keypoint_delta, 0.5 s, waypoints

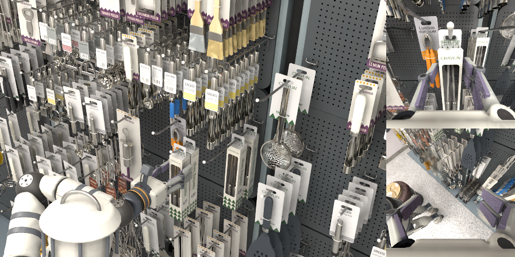R 174 920 760, -19 73 65, 98 14 13, 120. L -16 895 1181, 60 0 80, 80 0 -60, 54. Camera 2050, 2 54 84, 100 -3 0

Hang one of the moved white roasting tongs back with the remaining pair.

L500500500487500509513500490
